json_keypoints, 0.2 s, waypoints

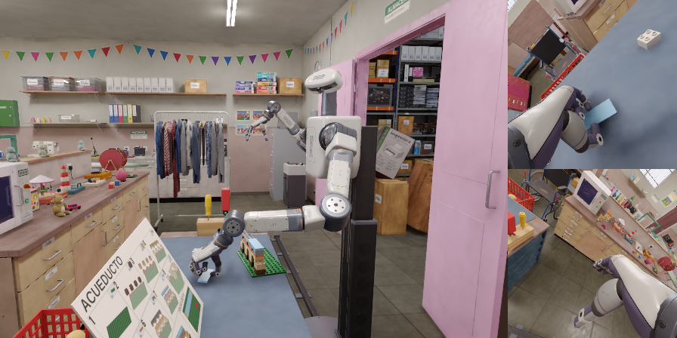R 340 -477 451, 0 0 -100, 100 0 0, 96, tips 15 -12 123, 21 106 124, 4 106 125, -13 107 122, -28 104 102. L 582 410 21, -2 0 -100, -98 17 2, 15, tips 17 -25 107, 17 -67 107, 7 -44 66, -9 -40 58, -21 -40 53. Base. Camera 491 1399 522, -7 -99 -13, -100 7 0
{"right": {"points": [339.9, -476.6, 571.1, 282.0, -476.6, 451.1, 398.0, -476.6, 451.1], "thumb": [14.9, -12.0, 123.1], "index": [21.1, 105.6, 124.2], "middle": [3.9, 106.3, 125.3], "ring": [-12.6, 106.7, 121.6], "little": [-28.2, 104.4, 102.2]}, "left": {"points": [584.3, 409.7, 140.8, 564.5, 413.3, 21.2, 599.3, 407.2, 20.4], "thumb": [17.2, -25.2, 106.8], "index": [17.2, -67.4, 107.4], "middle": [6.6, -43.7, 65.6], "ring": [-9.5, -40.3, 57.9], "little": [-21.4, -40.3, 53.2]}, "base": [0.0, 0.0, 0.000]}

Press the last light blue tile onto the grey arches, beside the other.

{"right": {"points": [339.3, -476.9, 571.2, 281.4, -476.9, 451.2, 397.4, -476.9, 451.3]}, "left": {"points": [567.5, 391.0, 165.5, 554.0, 392.9, 45.8, 574.2, 389.2, 45.3], "thumb": [17.1, -30.1, 105.0], "index": [18.1, -62.4, 105.7], "middle": [6.6, -43.7, 63.9], "ring": [-9.6, -40.4, 57.6], "little": [-21.3, -41.0, 51.6]}, "base": [0.0, 0.1, 0.000]}
